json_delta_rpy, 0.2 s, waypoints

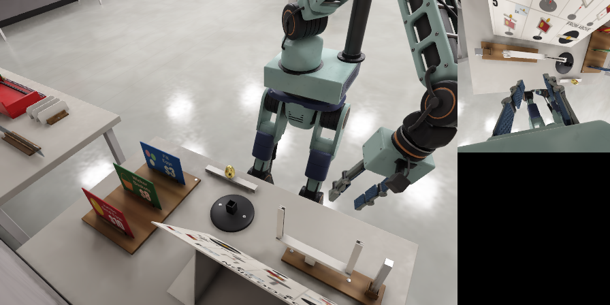R 470 309 984, 5 -36 -93, 36 -86 35, 50. Base. Camera 931 354 1513, -58 -46 -68, -55 83 -8

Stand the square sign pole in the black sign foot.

{"arm": {"position": {"x": 7.2, "y": 26.2, "z": -2.0}, "rotation": {"roll": 6.4, "pitch": -5.1, "yaw": -4.8}}, "base": {"forward": -0.2, "left": 0.1, "turn_left": 0.0}}
